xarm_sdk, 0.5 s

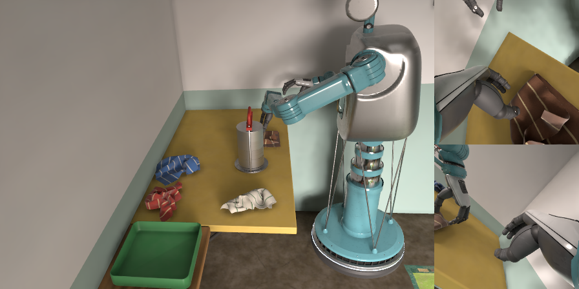R 406 -204 141, 66 12 -75, 73 14 67, 37, tips 15 21 124, 21 73 125, 4 73 125. L 500 -6 48, 26 7 -96, -26 97 0, 47, tips 15 -16 124, 21 -77 126, 4 -78 125. Base. Camera 156 1593 865, 31 -82 -48, -95 -31 -8
right.set_servo_cartesian([405.8, -203.8, 140.6, 138.2, 0.1, 100.8])
right.set_gripper_position(331)
right.move_thumb(15.3, 20.8, 124.5)
right.move_index(21.1, 73.1, 125.4)
right.move_middle(4.0, 73.1, 125.2)
left.set_servo_cartesian([500.4, -5.9, 47.5, 179.9, 15.3, -165.2])
left.set_gripper_position(414)
left.move_thumb(15.4, -15.8, 124.3)
left.move_index(21.3, -77.4, 125.7)
left.move_middle(4.3, -77.8, 125.4)
base.move(0.0, 0.0, 0.0)

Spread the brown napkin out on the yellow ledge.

right.set_gripper_position(333)
right.move_thumb(14.8, 20.3, 124.5)
right.move_index(21.1, 73.5, 125.4)
right.move_middle(4.0, 73.5, 125.2)
left.set_servo_cartesian([506.2, -15.6, 17.0, 181.8, 15.0, -164.7])
left.set_gripper_position(412)
left.move_thumb(15.4, -15.6, 124.3)
left.move_index(21.3, -76.7, 125.6)
left.move_middle(4.2, -78.2, 125.5)
